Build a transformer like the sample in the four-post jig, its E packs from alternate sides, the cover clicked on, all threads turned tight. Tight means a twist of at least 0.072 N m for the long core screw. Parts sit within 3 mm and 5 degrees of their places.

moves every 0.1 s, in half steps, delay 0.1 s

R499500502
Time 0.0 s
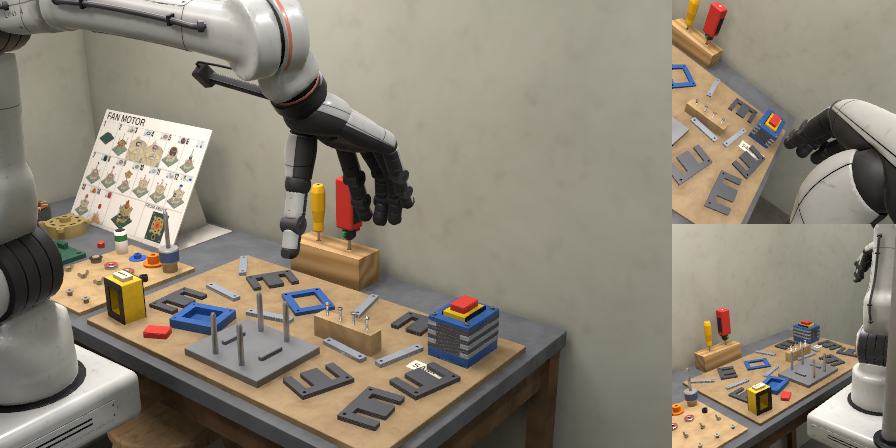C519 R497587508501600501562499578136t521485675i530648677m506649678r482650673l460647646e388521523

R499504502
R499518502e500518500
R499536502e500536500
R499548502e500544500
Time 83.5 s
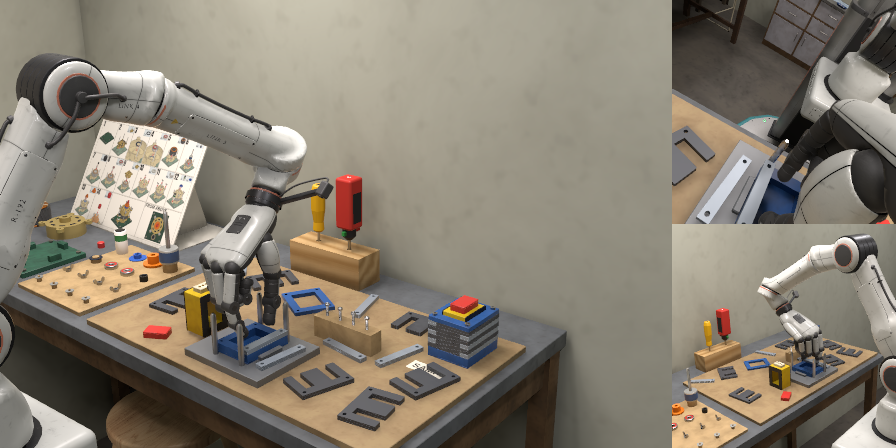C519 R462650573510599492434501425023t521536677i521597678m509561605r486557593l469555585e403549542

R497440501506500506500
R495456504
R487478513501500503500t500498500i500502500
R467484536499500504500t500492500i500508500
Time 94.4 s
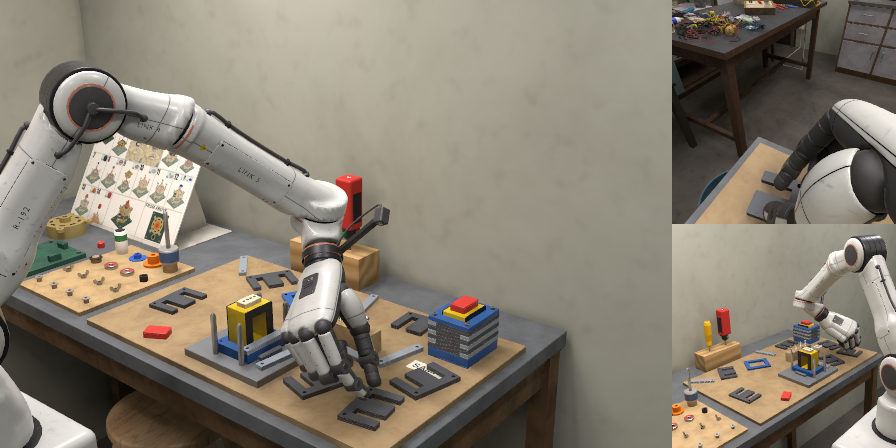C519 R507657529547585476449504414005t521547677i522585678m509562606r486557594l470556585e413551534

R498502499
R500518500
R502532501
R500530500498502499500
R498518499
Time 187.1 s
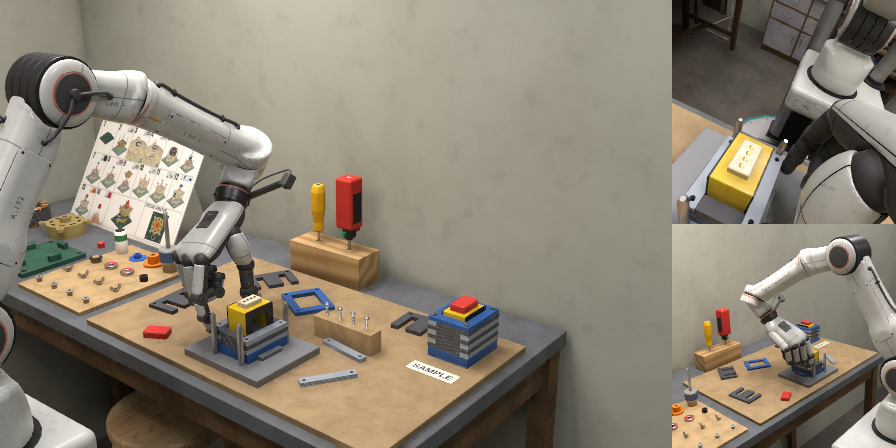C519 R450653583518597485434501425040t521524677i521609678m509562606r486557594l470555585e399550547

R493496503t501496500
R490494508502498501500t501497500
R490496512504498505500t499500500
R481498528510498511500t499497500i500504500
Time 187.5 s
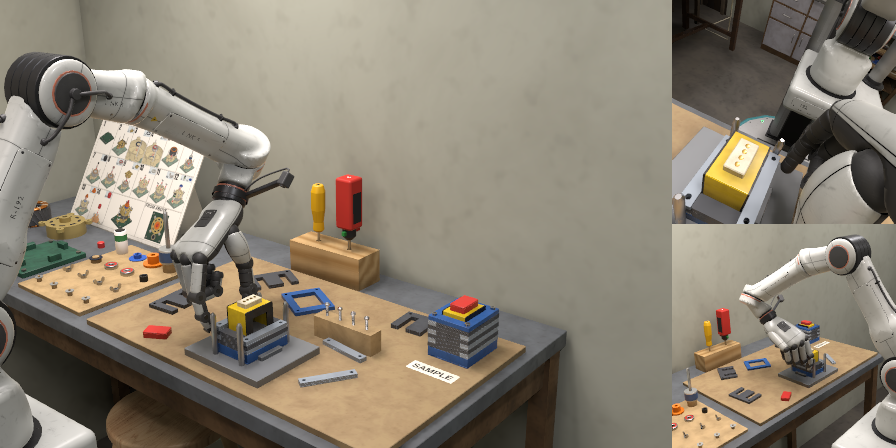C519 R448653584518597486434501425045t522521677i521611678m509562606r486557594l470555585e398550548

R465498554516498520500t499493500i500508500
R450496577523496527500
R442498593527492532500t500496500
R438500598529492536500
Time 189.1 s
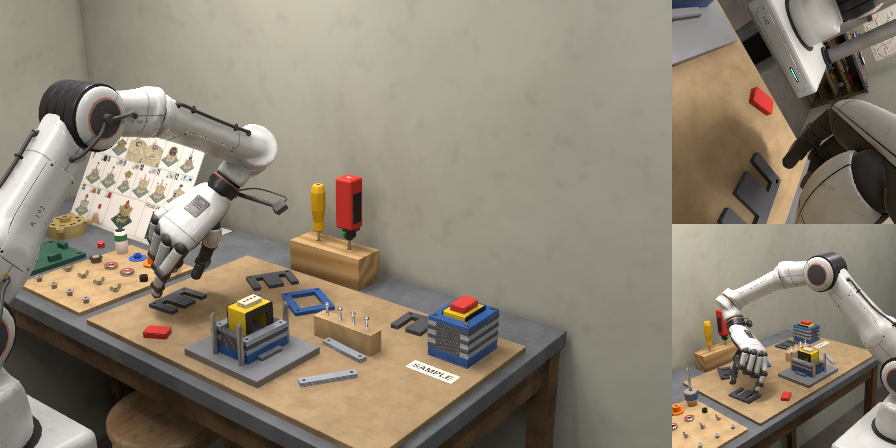C519 R419658629465591525442500418055t521514677i521619678m509562606r486557594l470555585e404562563

R499514497
R501506498
hold
hold
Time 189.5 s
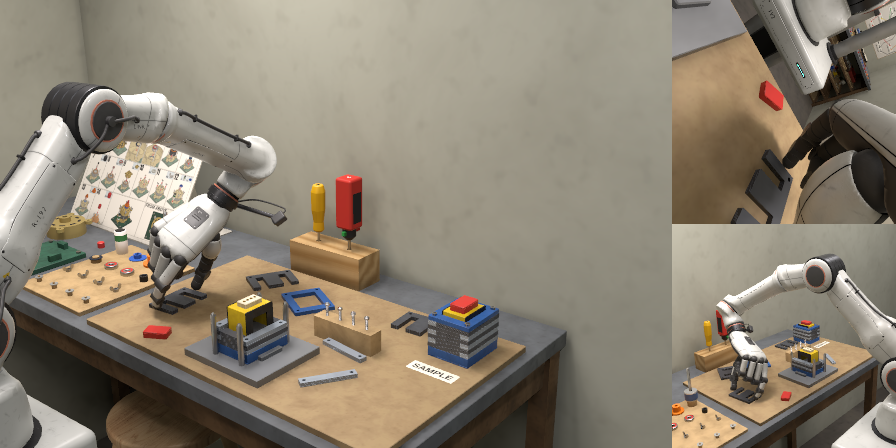C519 R419663629466591525442500419055t521514677i521619678m509562606r486557594l470555585e404563563

R499498497t500504500i500498500
Rt500506500i500496500
hold
Rt500505500i500496500
Rt501504500i501495500
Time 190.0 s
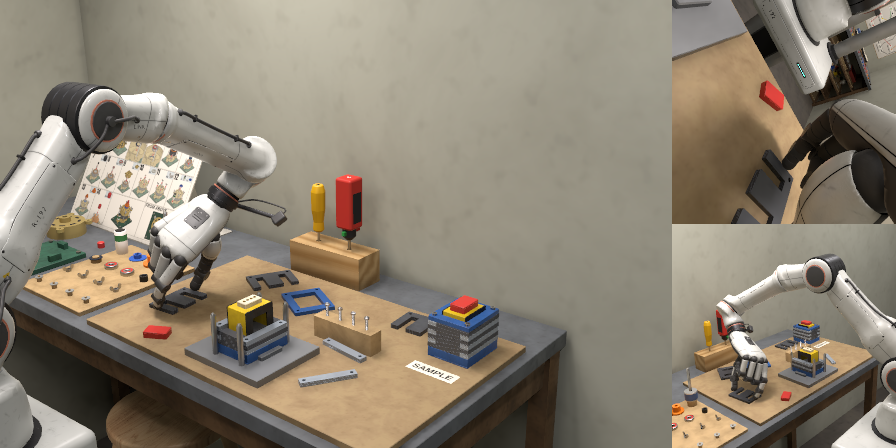C519 R419663629466591525442501419050t521518677i521617678m509562606r486557594l470555585e404563563

Rt501504500
Rt500504500i500495500
Rt500499500i500495500
Ri500495500
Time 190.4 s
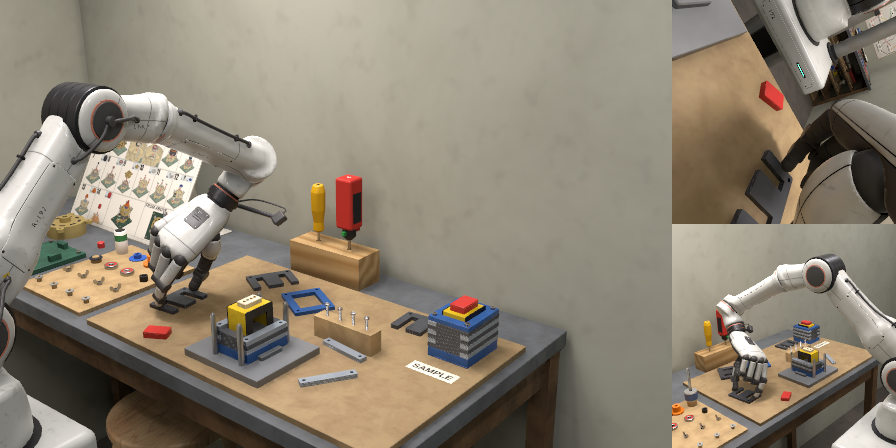C519 R419662629466591525442501419044t521522677i521612678m509562606r486557594l470555585e404563563

Ri500494500
Ri500494500
Rt501504500i501496499m500500499
Rt501509500i501493499m500500496r500500497l500501497
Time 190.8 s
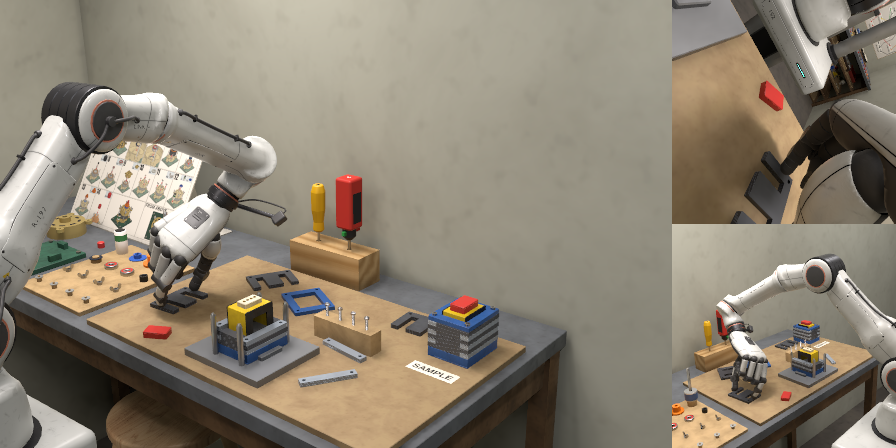C519 R419662629466591525442500419045t521519677i521608679m509562606r486557594l470555585e404563563

Rt501513499i501490498m500499495r500500496l501501496
Rm500500495r500500496
Rm500500495r500500496l501501496
Rm500500496r500500496
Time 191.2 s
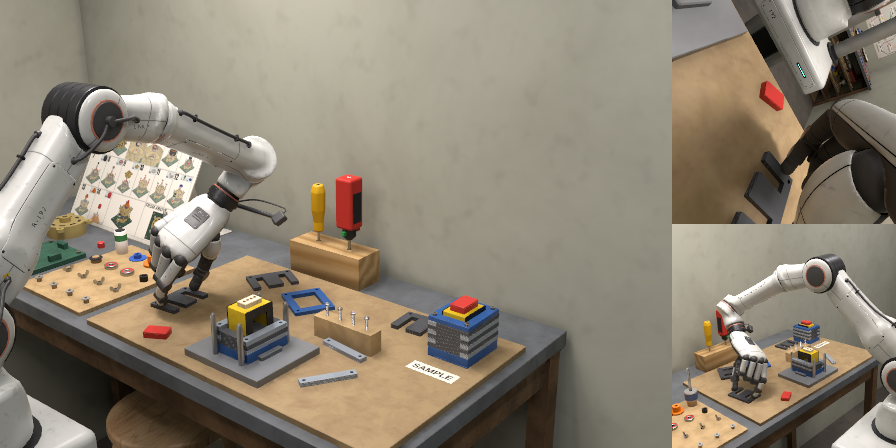C519 R419663629466591525442501419044t520520677i521609678m509562600r486557589l470556581e404563563

Rm500500496r500501496l501501497
Rm500500496r500501496l500501497
Rm500500496r500501496l500501497
R499498497502498501500m500500496r499501496l500501497
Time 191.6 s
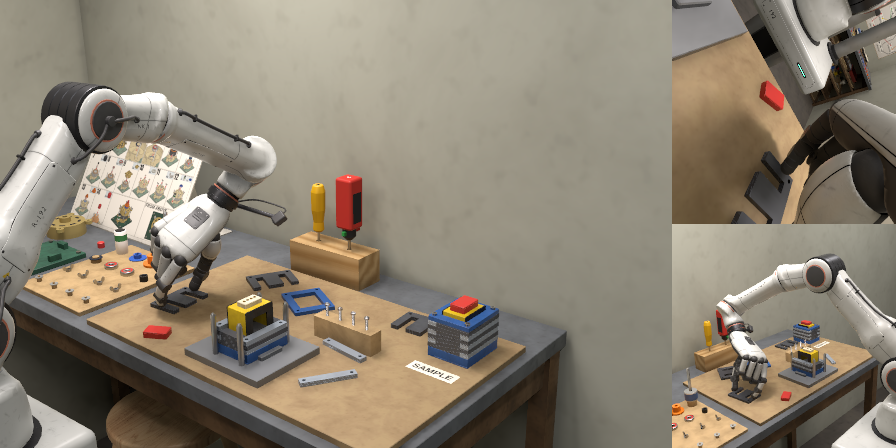C519 R419663629466591525442501419044t521520677i521609678m509562595r486558585l470558577e404563563

R499498497502494501500
R499498497500484500500m500501497r499501497l500501498
R498500499498476499500
R498500499497470501500m500502498r500502498
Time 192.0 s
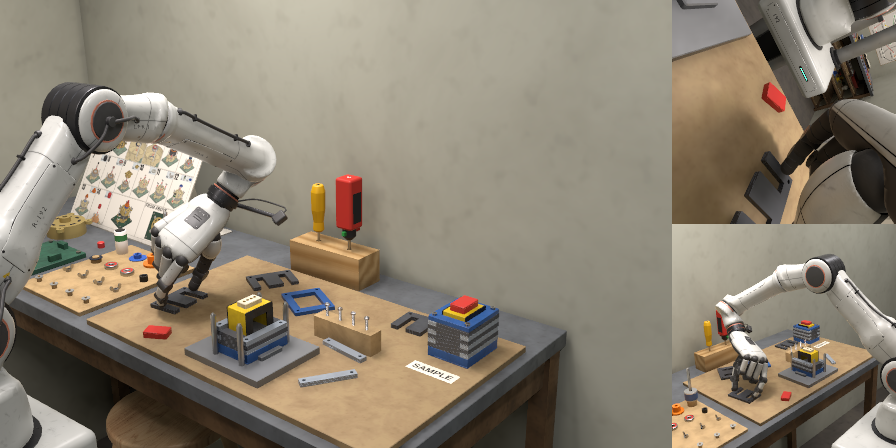C519 R419662629464590523448501414044t521520677i521609678m509562590r486559580l469559573e404564565

R498500499499472502500
R498500499500480500500
R497500498500490500500
hold
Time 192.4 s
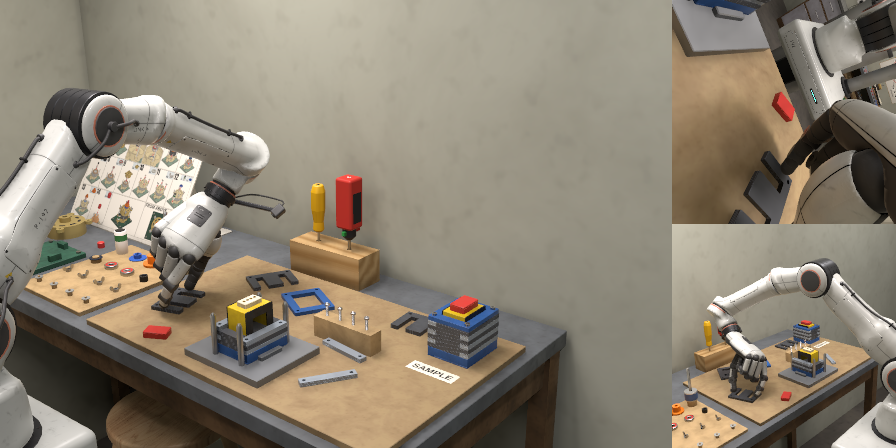C519 R419662629461590517464501407045t522520677i521609678m509564589r486560579l469560573e403566567

R499500497500498500500
hold
hold
Rt501510499i502491499m500500502r500500501
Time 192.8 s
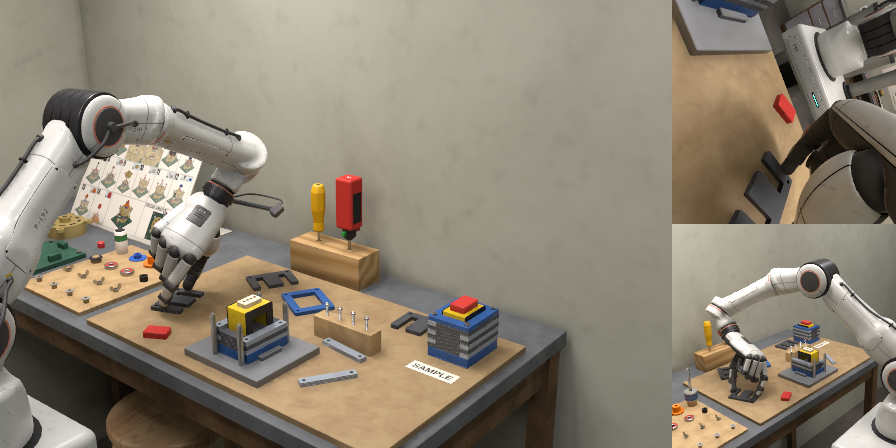C519 R418662629460590516465501406045t521520677i520609678m509564589r486560579l469560573e403566568

Rt500504500i501499500m500498507r500500504l500500503
Rt500496500i501507500m500501510r500497512l502496507
Rt500494500i500510500m500499513l502495508
Rt500493500i500511500m500499510r500499504l501498508
Rt500495500i500507500r500500503l500500505
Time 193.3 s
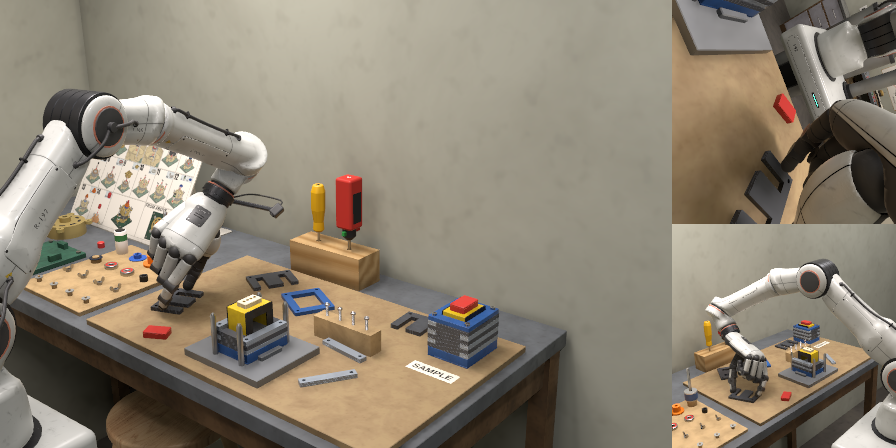C519 R418663629460590516465501406052t521516677i521617678m509563602r486557591l470555581e403566568

Rt501496500i500502500r500500503l500500502
Rt501498500i500499500l500500501
R501494498t500501500
R501484498
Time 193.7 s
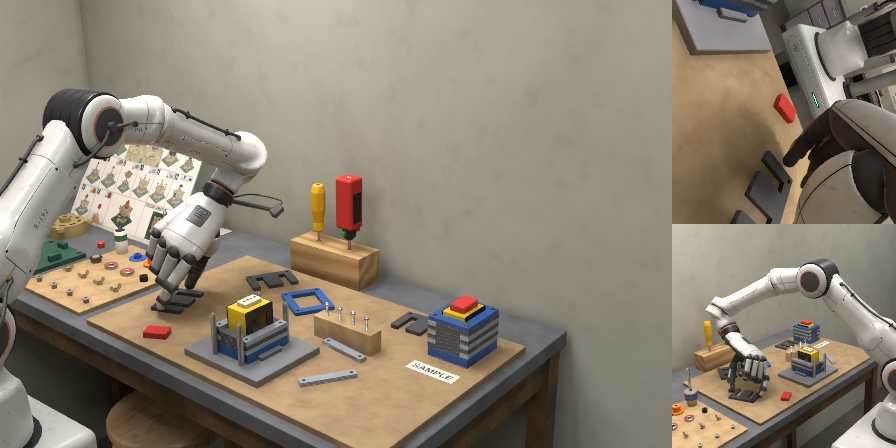C519 R418663629460590516465501406058t521512677i521620678m509562605r486557593l470555584e403566568

R498478499498500496500
R498480499497500491500
R492484502492500476500t500505500i500494500
R487480506485500454500t500510500i500488500
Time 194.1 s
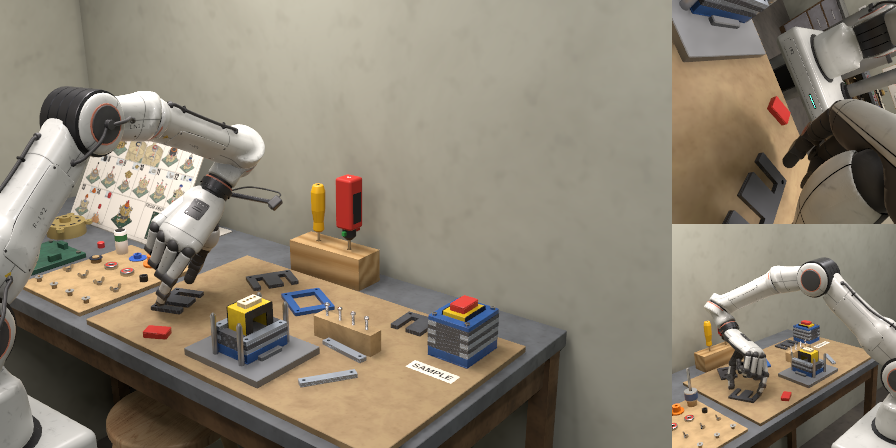C519 R419659629465593514465501406056t521514677i521619678m509562605r486557593l470555585e400564567

R480482509477500433500t500511500i500488500
R477492509472500418500t500510500i500488500
R477500509472500418500t500510500i500488500
R480504509474498423500t500510500i500488500
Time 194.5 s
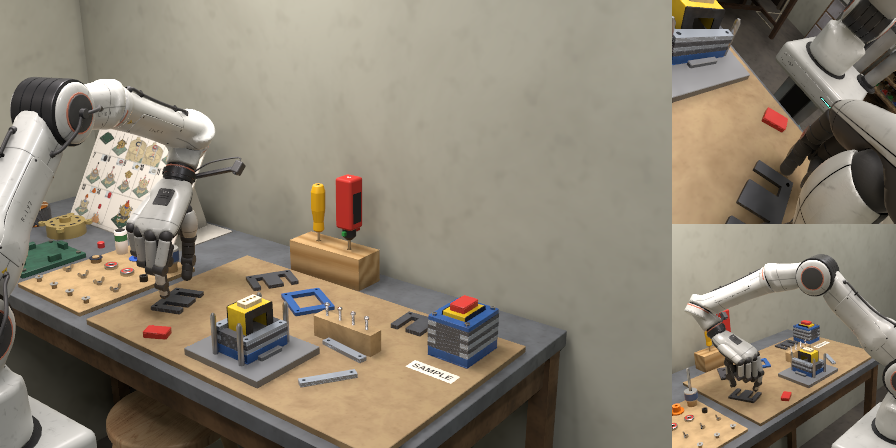C519 R418657629508600500465503406037t521525677i521606678m509562605r486557593l470555585e389562569

R487504506481498442500t500511500i500488500
R492504502490500465500t500511500i501488500
R498500499496500483500t500512500i500495500
Rt500501499i500498499
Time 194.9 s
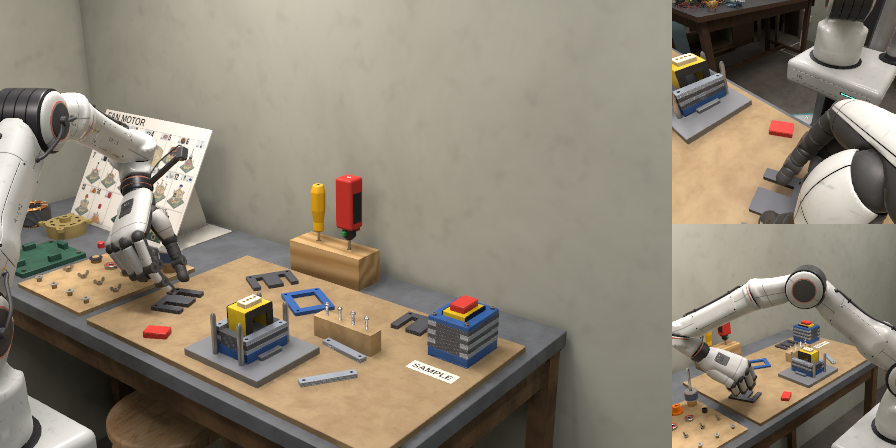C519 R417657630551585486467504406014t521540677i522588678m509562605r486557593l470555585e378567577

Rt501511496i502487496m500500498r500500498l501500498
Rt500502500i500498500m499500500r500500501l501500500
Rt501509498i501494498m499500499r500500499l500500499
Rt502524492i503480492m500500496r500500497l500501497
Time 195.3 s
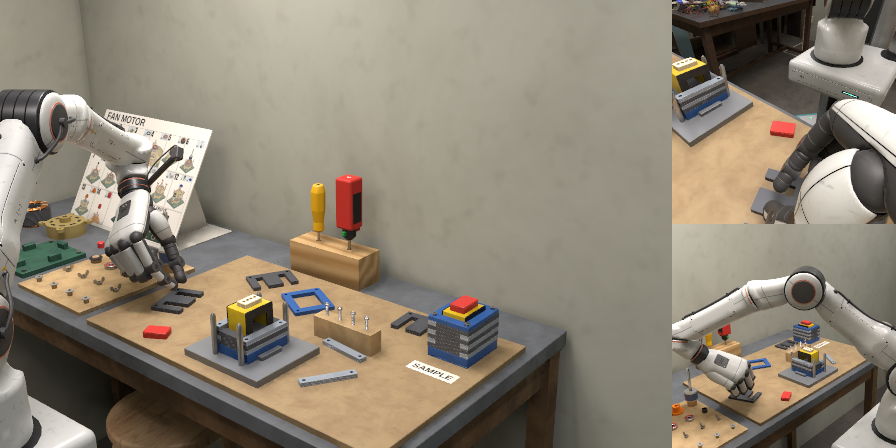C519 R417657630551585486467504406002t522548675i523580676m509562604r486557593l470555584e378567577

R499500497t499498501i499504502m500500501r500500501l500500501
R498504496499502502500t500500501i500502501m500500501r500500501l500500501
R496508495t499496502i499505502m500500495r500500496l501501496
R498510496t500494502i499506502m500500501r500500501l500500501
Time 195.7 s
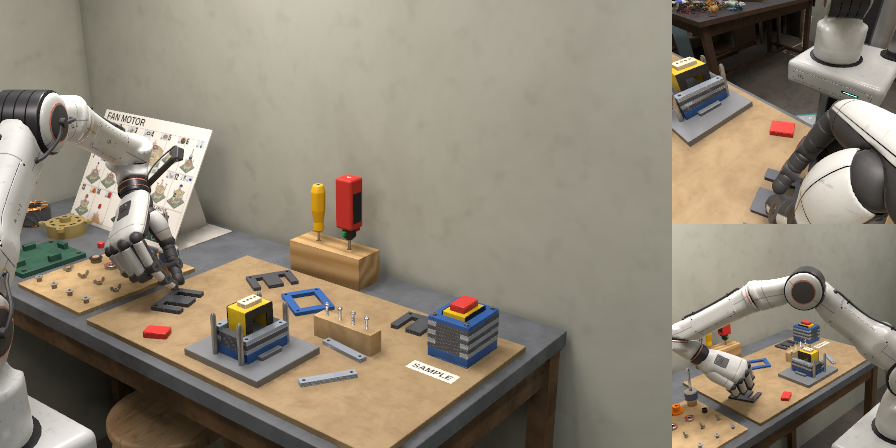C519 R416658630550585485466504406000t522554675i523578676m509562604r486557593l470556584e378568577

R498512496
R499518497500502500500t500495501i499505501m500500503r500500503l500500503
R499520497m500500501r500500501l501500501
R501516498500500500500
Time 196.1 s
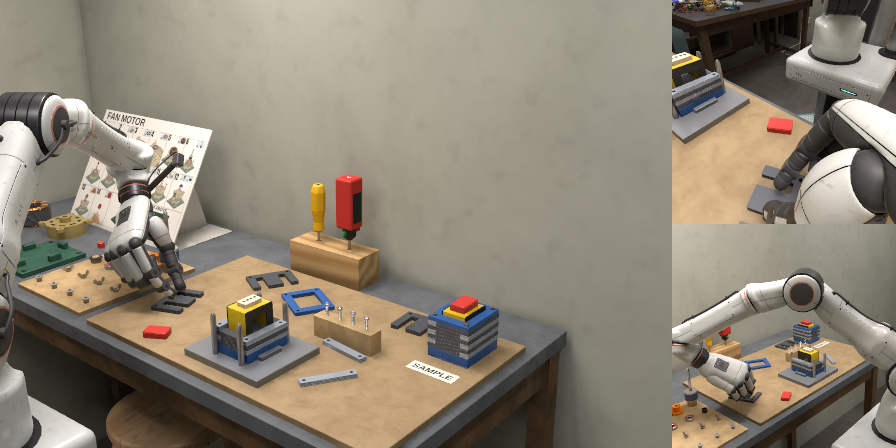C519 R416661630550585485466503406005t522548677i522585678m509562605r486557593l469556584e378569578

R499508497
hold
Rt500503500i500499500
Rt499505500i500497500
